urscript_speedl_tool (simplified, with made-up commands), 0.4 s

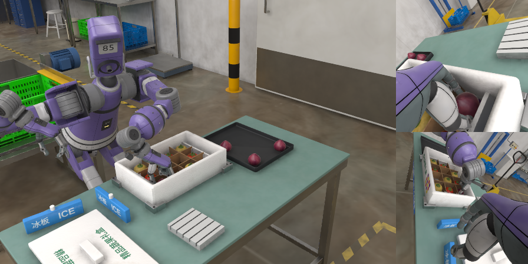R -526 672 1193, 0 100 0, 100 0 9, 32, tips 15 23 124, 21 70 126, 4 70 126, -13 70 122. L -164 851 1243, 2 100 -5, -100 1 -10, 26, tips 15 -19 124, 15 -75 125, 6 -45 63, -10 -44 55. Base. Camera 905, -2 46 89, 100 4 0

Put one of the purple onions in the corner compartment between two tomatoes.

right: speedl(in_tool([0.000, 0.000, 0.000, 0.00, 0.00, 0.00]), a=5)
right: rq_move(169)
right: set_thumb([0.000, 0.000, 0.000])
right: set_index([0.000, 0.000, 0.000])
right: set_middle([0.000, 0.000, 0.000])
right: set_ring([0.000, 0.000, 0.000])
left: speedl(in_tool([0.001, -0.001, -0.015, 0.00, 0.00, 0.00]), a=5)
left: rq_move(178)
left: set_thumb([0.000, 0.028, 0.004])
left: set_index([-0.003, -0.026, 0.004])
left: set_middle([0.000, 0.000, 0.000])
left: set_ring([0.000, 0.000, 0.000])
set_base([0.000, 0.000, 0.000])
